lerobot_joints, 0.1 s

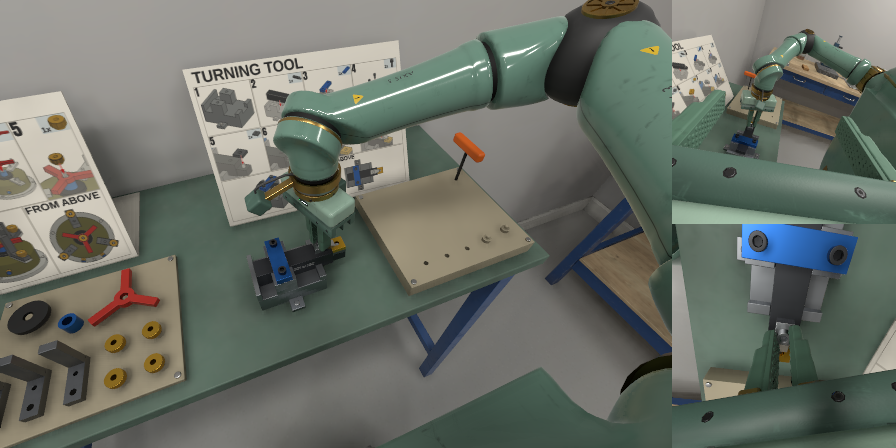R joints 103 30 -110 107 -114 87 -63, 438 -120 63, 0 -1 -100, 93 37 -1, 12. L joints 34 57 1 113 -65 86 -64, 393 227 355, 5 -100 -7, -99 -5 12, 110. Torso joints 360. Base. Head -21 50. Camera 130 -28 482, 60 -23 -76, -36 -93 0
{"right_j1.pos": 103.2, "right_j2.pos": 30.5, "right_j3.pos": -109.8, "right_j4.pos": 106.7, "right_j5.pos": -113.8, "right_j6.pos": 87.1, "right_j7.pos": -62.5, "right_grip.pos": 11, "left_j1.pos": 34.3, "left_j2.pos": 56.7, "left_j3.pos": 1.0, "left_j4.pos": 112.8, "left_j5.pos": -65.3, "left_j6.pos": 86.1, "left_j7.pos": -64.4, "left_grip.pos": 100, "t1.pos": 359.8, "forward.pos": 0.0, "left.pos": 0.0, "turn_left.pos": 0.0, "pan.pos": -21.3, "tilt.pos": 49.8}

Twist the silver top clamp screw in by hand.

{"right_j1.pos": 100.9, "right_j2.pos": 31.3, "right_j3.pos": -106.9, "right_j4.pos": 107.1, "right_j5.pos": -116.9, "right_j6.pos": 89.5, "right_j7.pos": -36.1, "right_grip.pos": 0, "left_j1.pos": 34.4, "left_j2.pos": 56.6, "left_j3.pos": 1.0, "left_j4.pos": 112.7, "left_j5.pos": -65.3, "left_j6.pos": 86.1, "left_j7.pos": -64.4, "left_grip.pos": 100, "t1.pos": 359.8, "forward.pos": 0.0, "left.pos": 0.0, "turn_left.pos": 0.0, "pan.pos": -21.3, "tilt.pos": 49.9}
